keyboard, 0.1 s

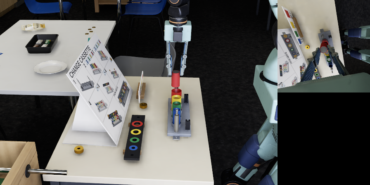R 133 580 1334, -1 100 1, 100 1 -8, 31. Base. Camera 1548, -1 45 89, 100 2 0

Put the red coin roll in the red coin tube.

> d1 s1 x9
